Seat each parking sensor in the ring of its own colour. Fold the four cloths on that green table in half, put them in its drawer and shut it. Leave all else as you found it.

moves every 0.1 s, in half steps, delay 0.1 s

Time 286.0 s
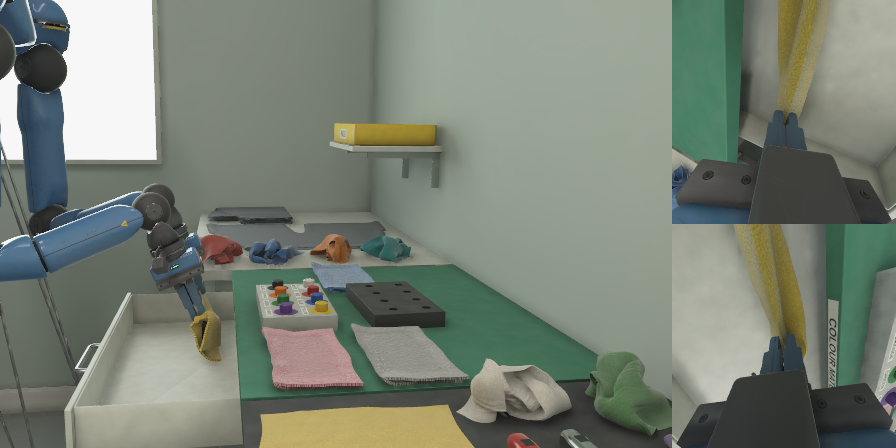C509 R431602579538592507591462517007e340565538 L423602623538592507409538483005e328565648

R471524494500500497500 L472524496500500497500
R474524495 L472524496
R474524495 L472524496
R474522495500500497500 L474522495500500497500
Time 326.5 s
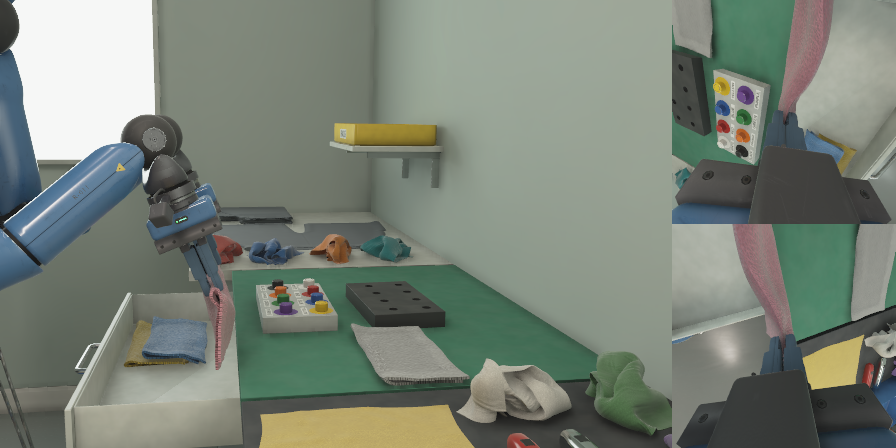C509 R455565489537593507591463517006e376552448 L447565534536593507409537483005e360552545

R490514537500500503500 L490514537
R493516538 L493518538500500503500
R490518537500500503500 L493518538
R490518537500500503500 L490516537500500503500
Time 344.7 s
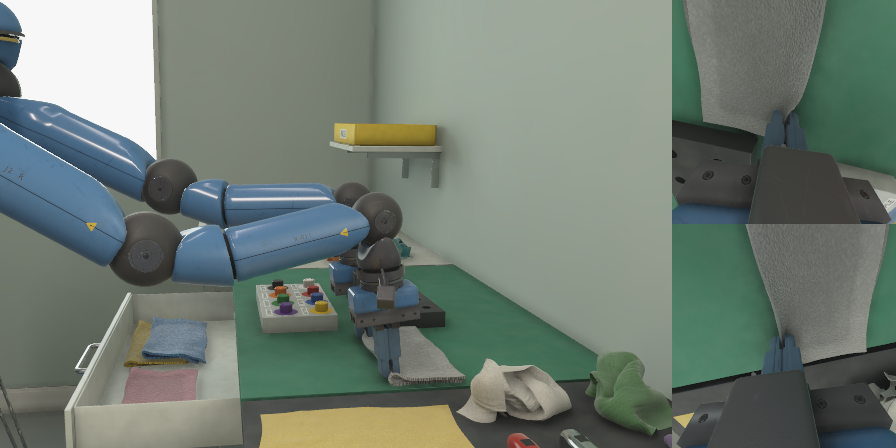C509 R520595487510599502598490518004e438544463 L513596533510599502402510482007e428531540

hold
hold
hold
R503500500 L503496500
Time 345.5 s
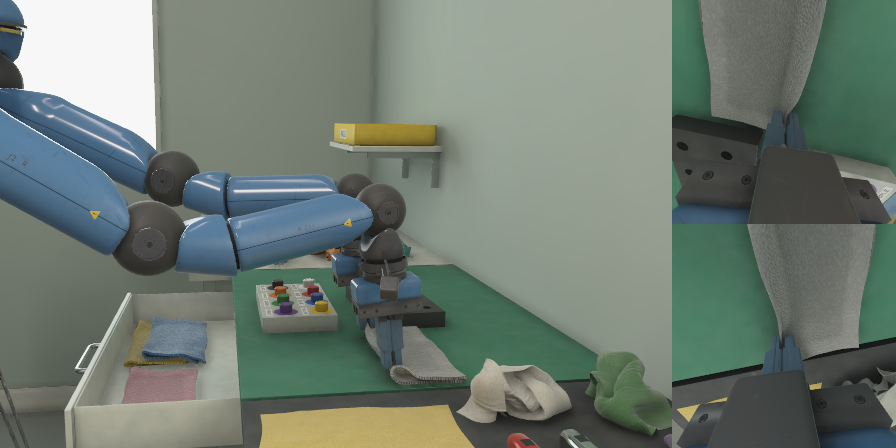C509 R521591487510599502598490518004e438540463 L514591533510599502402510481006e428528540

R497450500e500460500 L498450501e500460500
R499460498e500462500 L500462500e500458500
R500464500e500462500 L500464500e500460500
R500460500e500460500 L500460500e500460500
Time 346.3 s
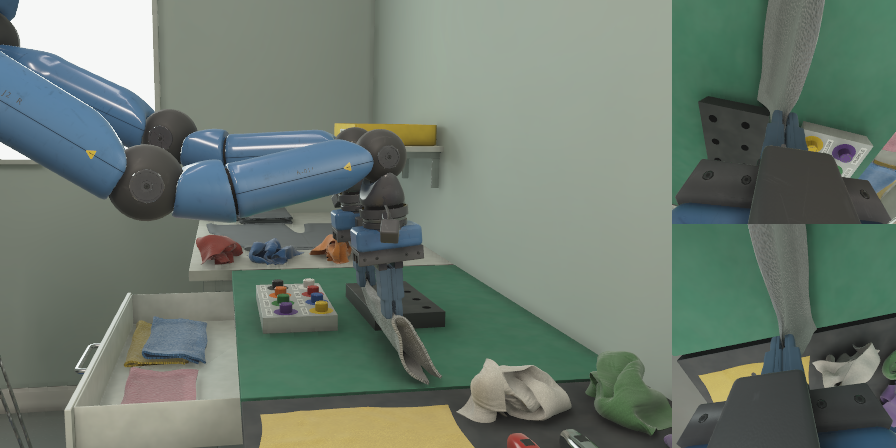C509 R521571487510599502598490518004e439522463 L513572533510599502402510481006e428510540

R500464500e497464500 L500464500e500462500
R500472500e497464500 L500474500e500460500
Re497478500 Le500472500
hold
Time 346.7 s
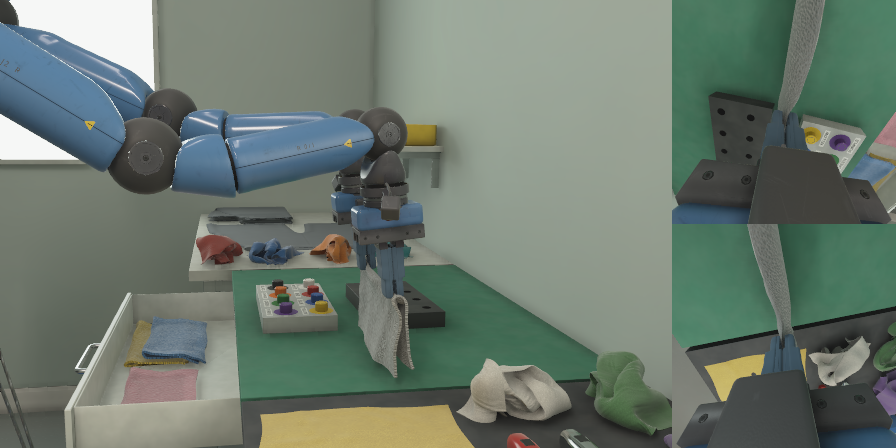C509 R521565487510599502598490518004e438514463 L514565533510599502402510481006e428501540

hold
R500498500
hold
hold
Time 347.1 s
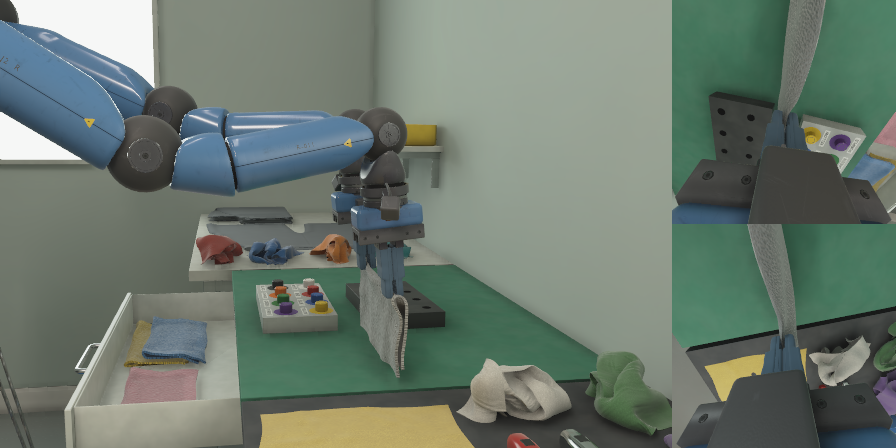C509 R521565487510599502598490518004e438513463 L514565533510599502402510481006e428500540

hold
hold
hold
L500498500
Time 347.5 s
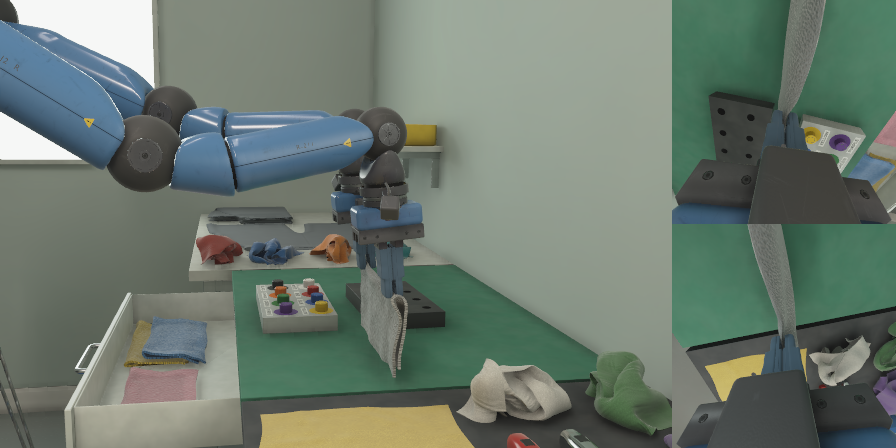C509 R521565487510599502598490518004e438513463 L513565533510599502402510481006e428500540

hold
hold
hold
hold
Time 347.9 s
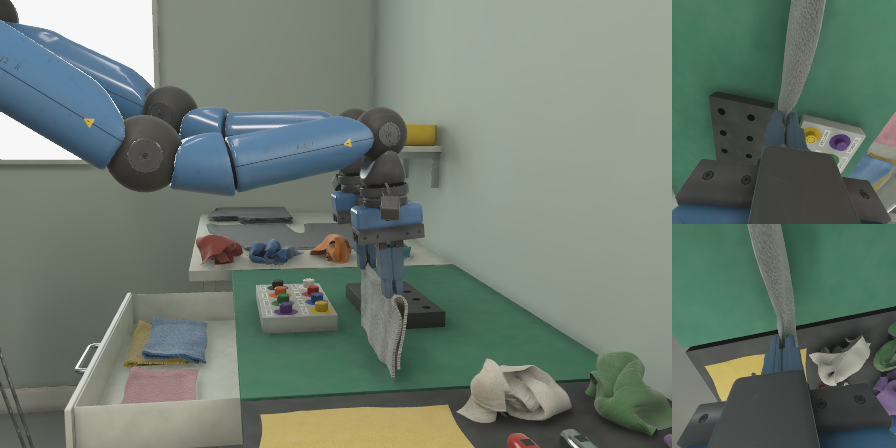C509 R521565487510599502598490518004e438513463 L514565533510599502402510481006e428500540

hold
hold
hold
hold
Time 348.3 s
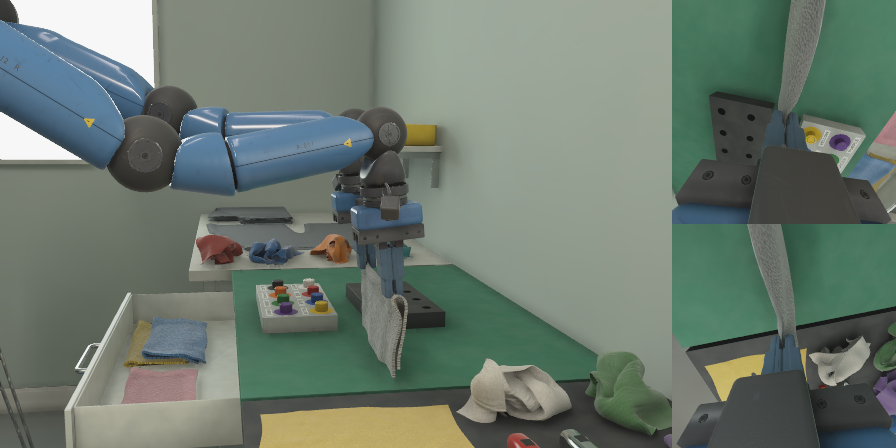C509 R521565487510599502598490518004e438513463 L514565533510599502402510481006e428500540

hold
R486496498500500497500 L486498498500500497500
R475494496501500494500 L472496496
R468496494501500494500 L465496496500502497500
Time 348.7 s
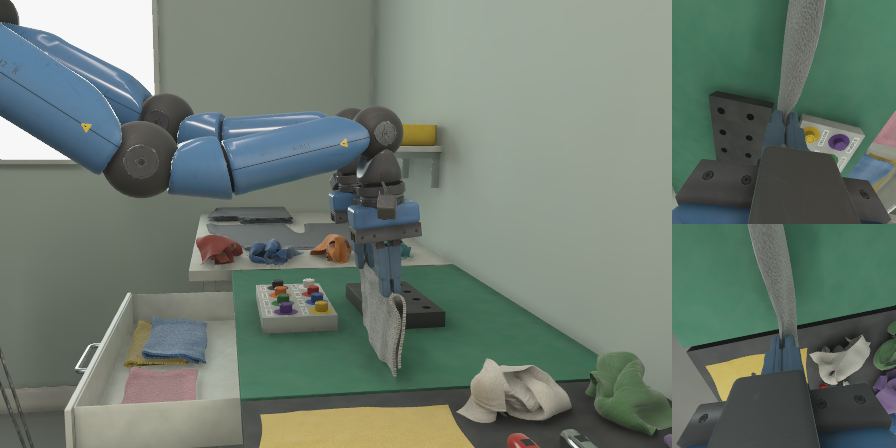C509 R519565486511599502598489518004e437515463 L512565533511599502402512481006e427503540

R468496494502500496500 L466494495501502494500
R465498494502500496500 L460498493501500494500
R458498491501500494500 L457498492501500494500
R456498491500500493500 L457498492502500493500
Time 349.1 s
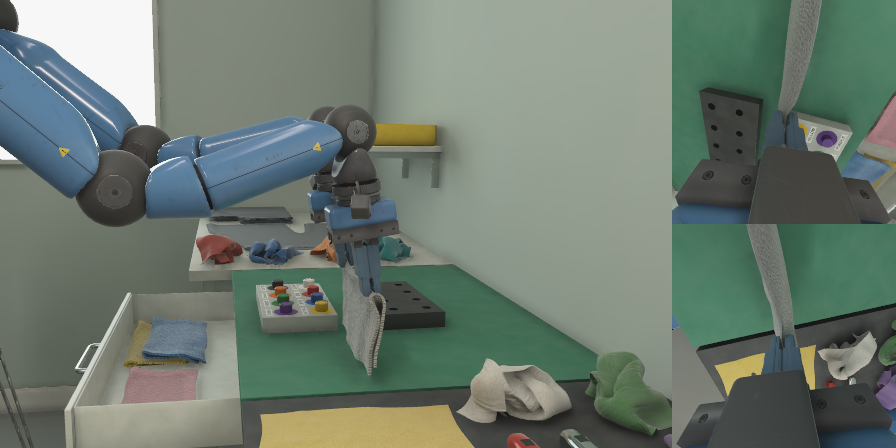C509 R512564485515599503597484518004e429524461 L504564531515599502403515482006e418517540

R454496492500500493500 L454498492502500493500
R454496492501500494500 L452498493501500494500
R454498492501500494500 L454496492501500494500
R457498492502500493500 L456496491501500494500
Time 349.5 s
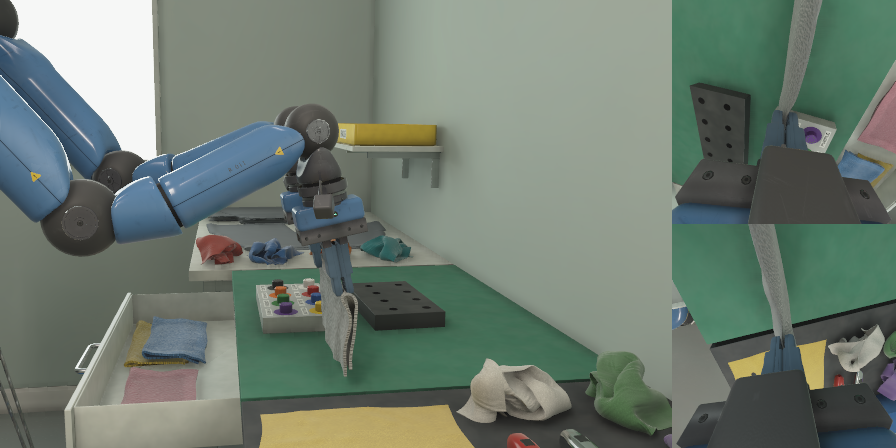C509 R502563483521598504596479518004e419533459 L494563530521598503404521483006e407528539

R457498492502500493500 L457498492501500494500
R456498491501500494500 L455500493501500494500
R454498492499500496500 L454500492502500496490
R455498493501500494500 L454498492502500496500
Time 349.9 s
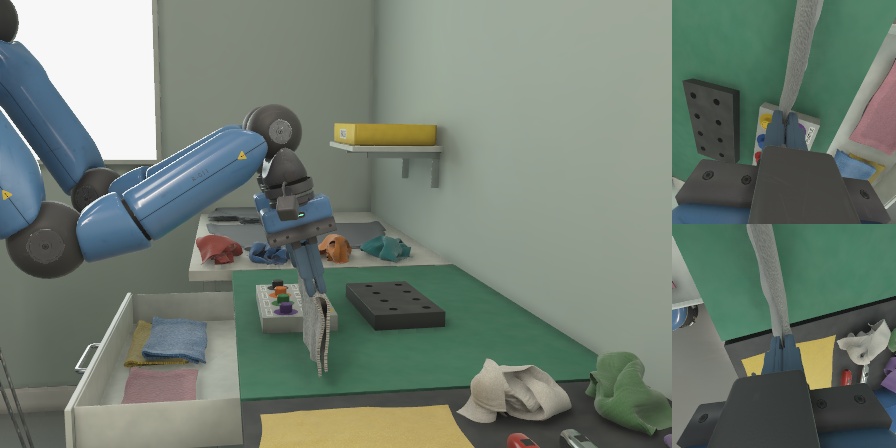C509 R492563481525597505595474518004e409540456 L484563528525597504405525483006e398535539

R457500492501500494500 L457498492501500494500
R456500491501500494500 L457498492501500494500
R456498491501500494500 L456498491501500494500
R456498491 L454498492501500494500
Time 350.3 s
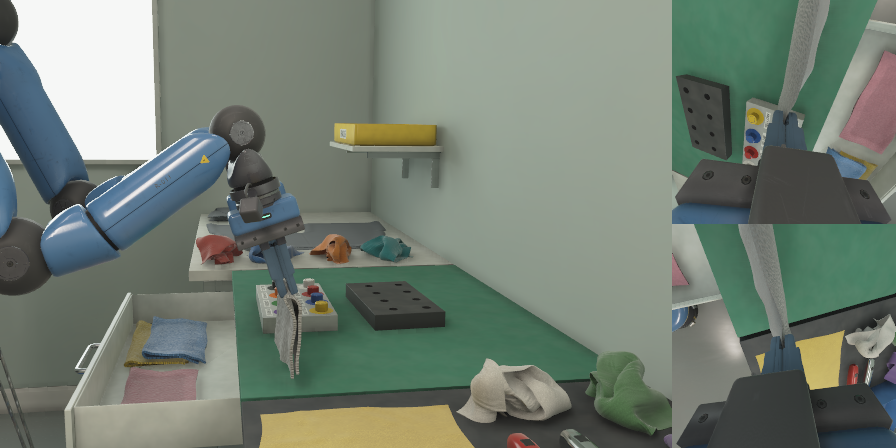C509 R482563479530595506594470518004e400545454 L474562526529596505406529483005e388541539

R455498493501500494500 L455498493501500494500
R455498493501500494500 L457498492502500496500
R455498493501500494500 L455500493502498496500
R454500502 L452502503501500494500
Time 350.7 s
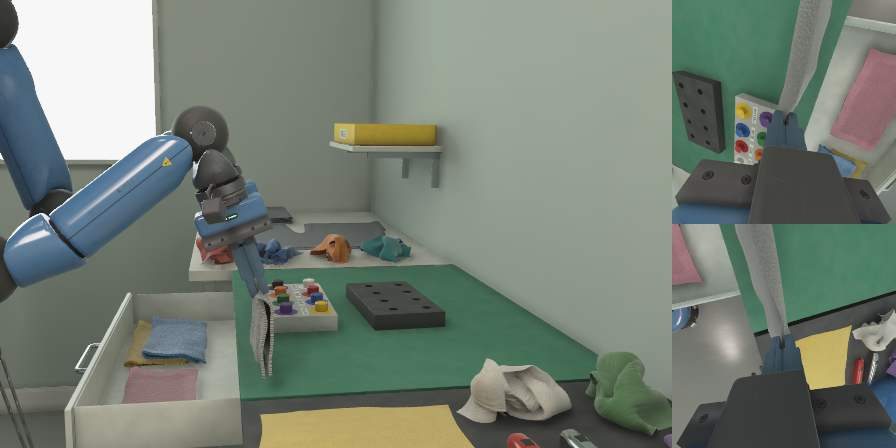C509 R472562478533594506592466517004e390548451 L464562524533594506407533483005e379545540

R452504513502500496500 L451502514501500494500
R452504519501500494500 L452502519502500496500
R453504520 L453504520502500496500
R464506525500500497500 L465506526
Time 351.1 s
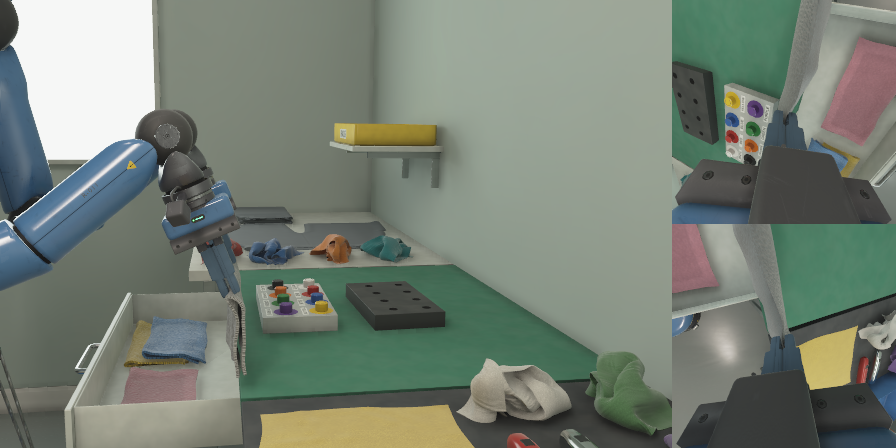C509 R462563480537593507591463517004e380551448 L454563527536593507408537483005e368549542

R476506531 L478506531
R482508533 L482508533
R485508534 L484508535
R484508532 L482508533
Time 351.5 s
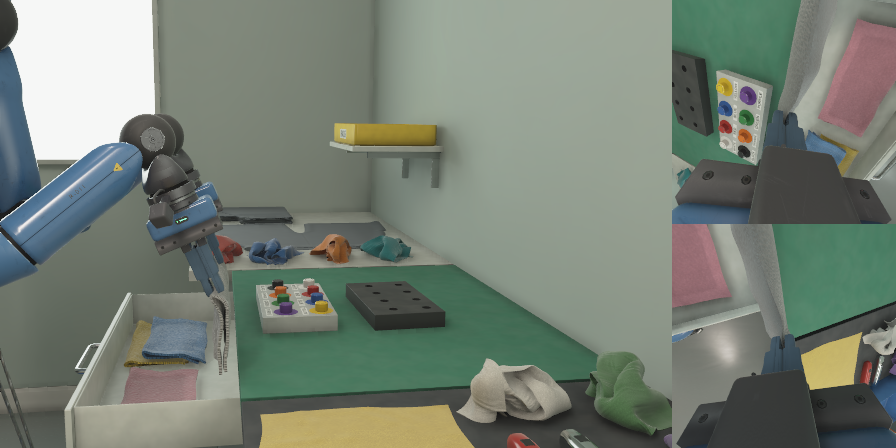C509 R456565487537592507591462517004e375551447 L448564534537593507409537483005e361550545

R482506533 L482508533
R485510534 L487510532
R491512534500500503500 L492512533
R494514535 L495514536
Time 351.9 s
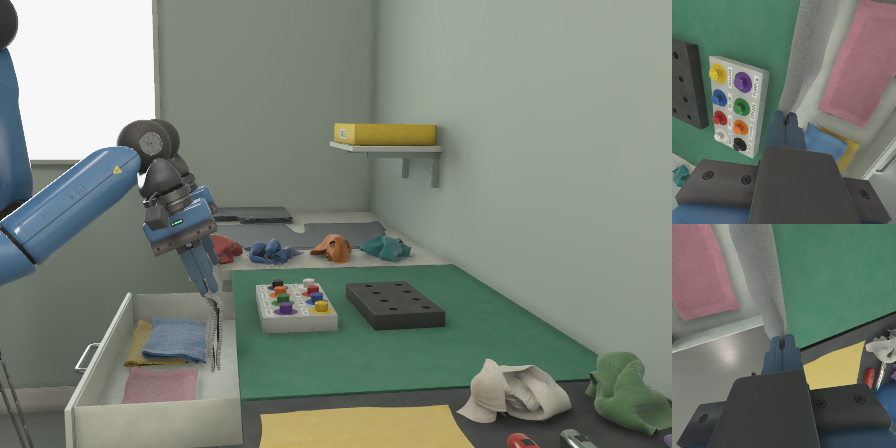C509 R453567494537593507591462517004e375551448 L445566541537593507409537483005e355551547

R496514535 L495514536501500502500
R494516535 L494514535
R494514532501500502500 L494514532
R494508519 L496508521500500500500
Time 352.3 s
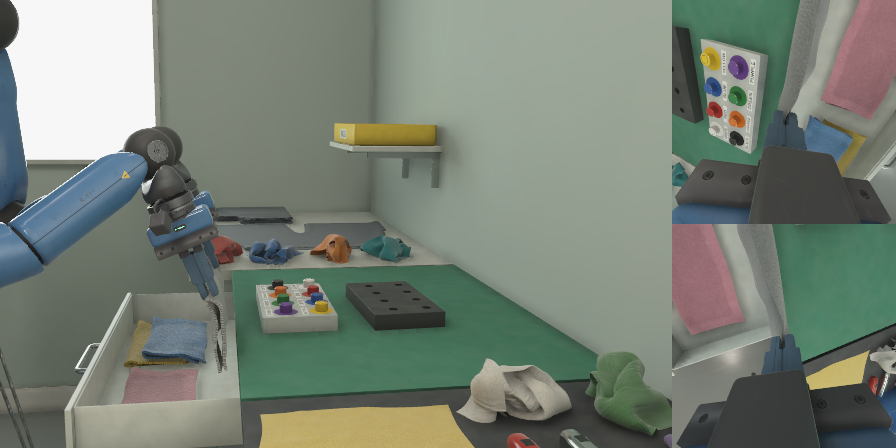C509 R452570502536593506592464517004e376551451 L444570549536593507408536483005e352551548

R498500507
hold
hold
hold
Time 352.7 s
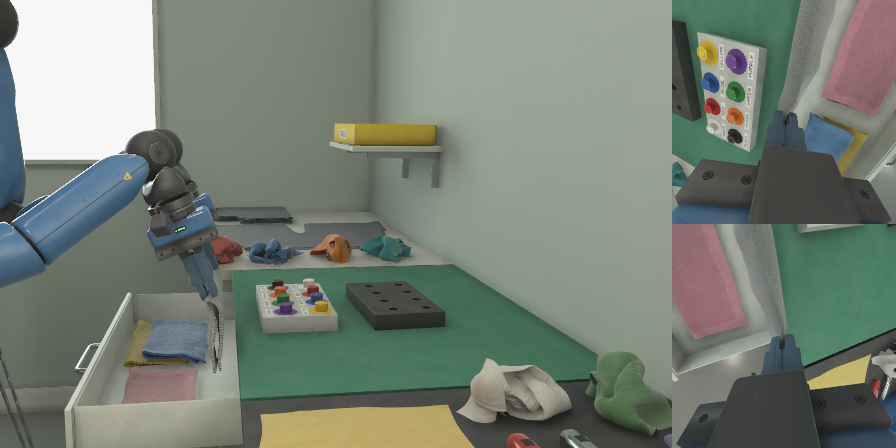C509 R451571504535593507592464517004e377551452 L443571550535593507408536483005e351552548

hold
hold
L498498501
hold
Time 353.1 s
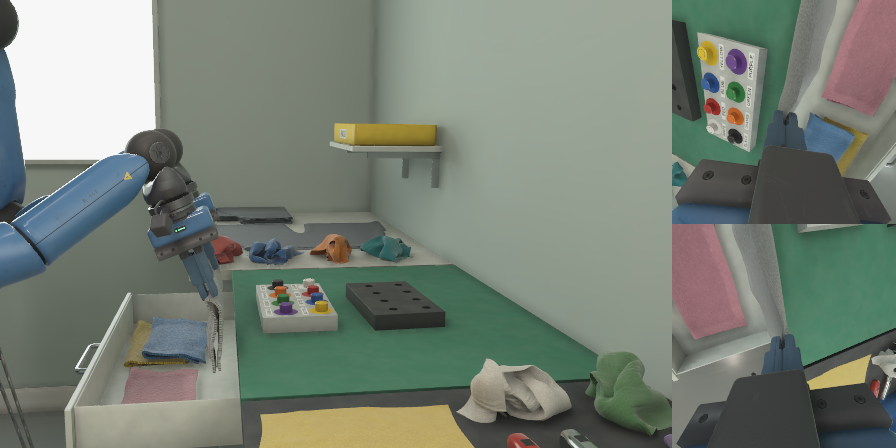C509 R451571504535593507592464517004e377551452 L443570550535593507408536483005e351552548

hold
hold
hold
R503512500 L503512500498500501500
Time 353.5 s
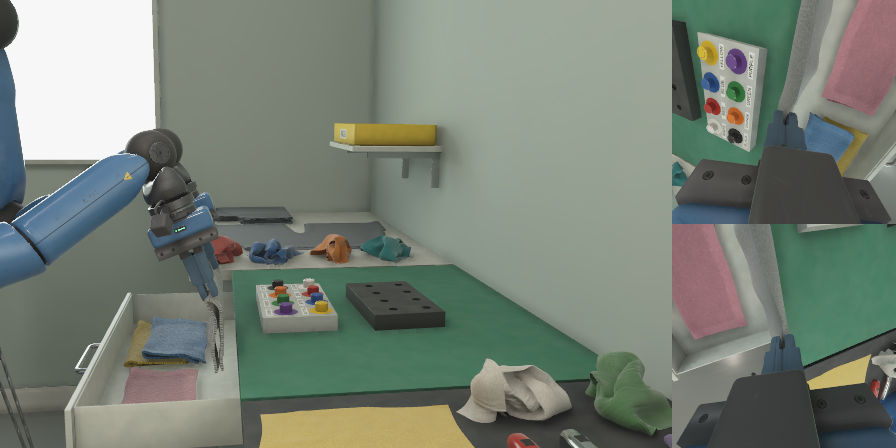C509 R451571504535593507592464517004e377551452 L443570550535593507408536483005e351552548

R504526499 L506524501
R504530499498500501500 L506530501
R506530501 L504530502
R506530501 L504530502501500502500
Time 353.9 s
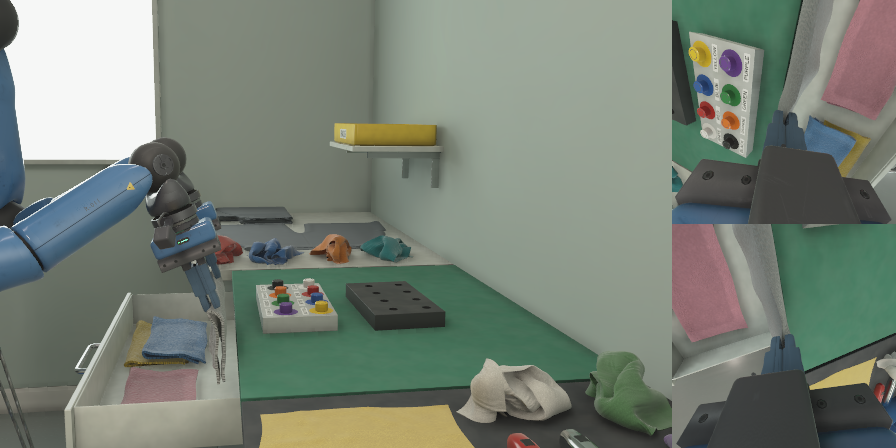C509 R452576504535594506592465517004e376551451 L444576550535594506408535483005e351552548

R503530500501500502500 L504530502
R503530500 L503530500498500501500
R503532500498500501500 L503532500500500503500
R502534499498500501500 L503532500
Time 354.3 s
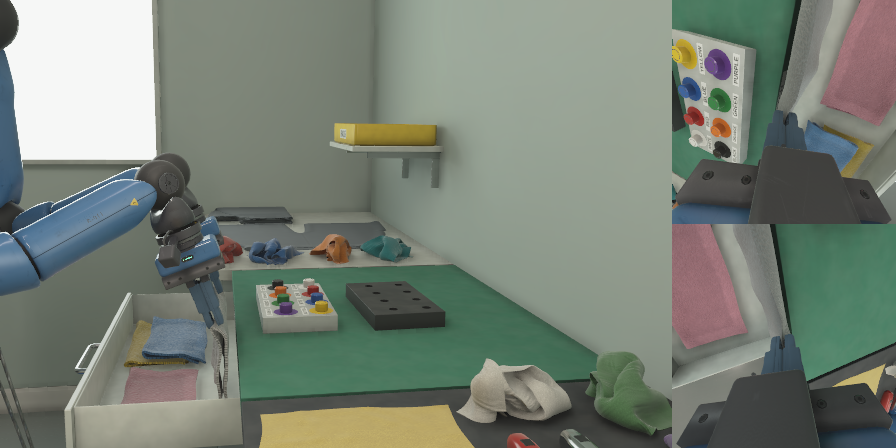C509 R453583504534594507592466517004e376551450 L445583551533594506407534483005e350552548

R502532499500500503500 L500532500
R496530498 L494530499
R489526498 L489526498500500500500
R486524498 L486524498
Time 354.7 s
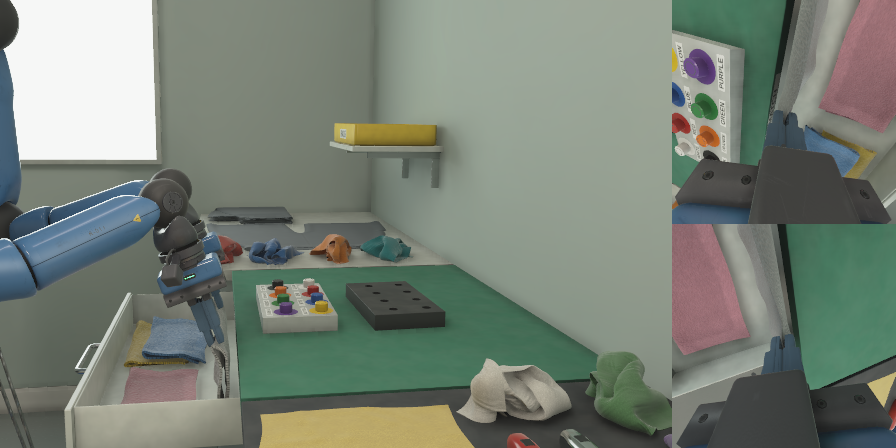C509 R453590504532595506593468517004e375551450 L445590551532594506407533483005e348552548

R485524496 L485524496
R479524496 L480524497
R475524496500500497500 L475524496500500497500
R474524495 L472524496
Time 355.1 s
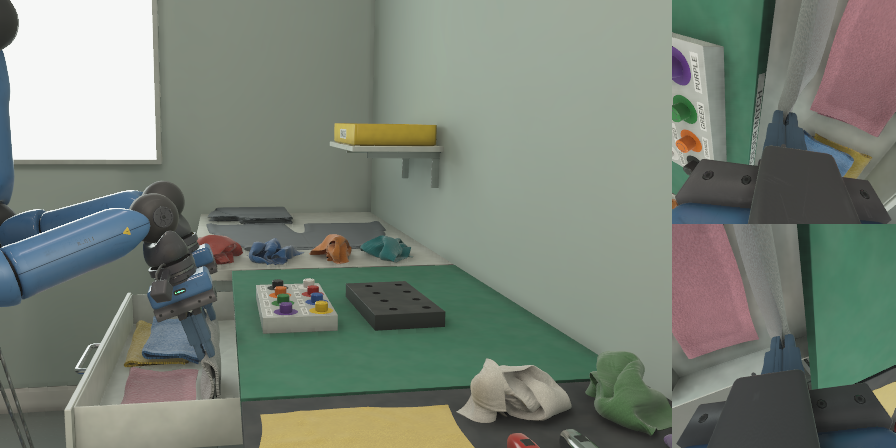C509 R449595503532594506593467517004e372551447 L441595550532594506407533483005e344552548

R474524495500500497500 L472524496
R474524495 L474524495
R474524495 L474524495
R474524495 L474522495
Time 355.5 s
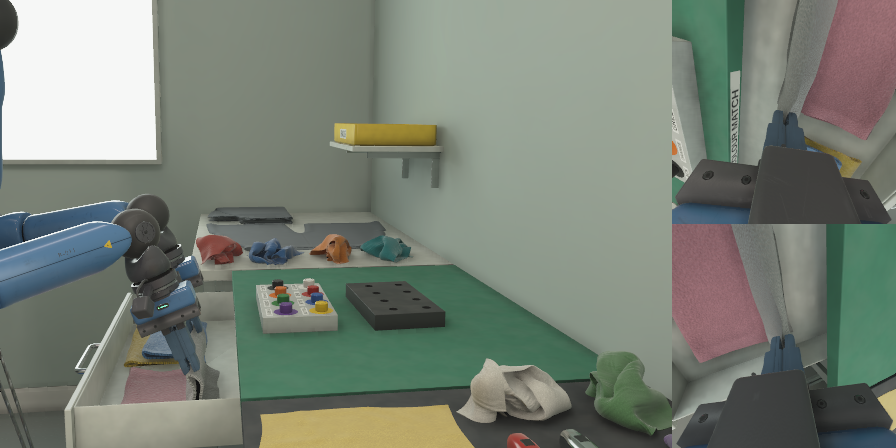C509 R443601502534594506592466517004e367552443 L435601549533594506407534483005e337551549

R474522495 L472522496
R474522495 L472522496
R472520496 L474522495
R474520495 L474520495
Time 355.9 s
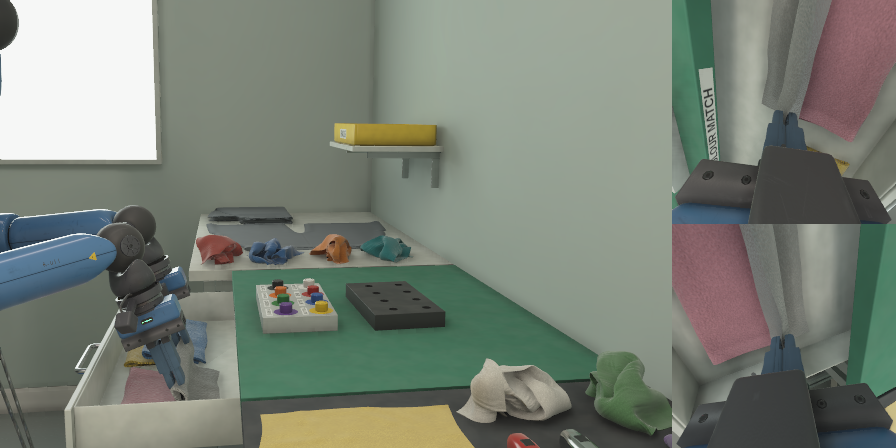C509 R437606501534594506592466517004e364551439 L429606548533594506407534483005e330550549

R474520495 L474518495
R474516495 L475516496
R474514495 L475516496
R476514495 L475514496
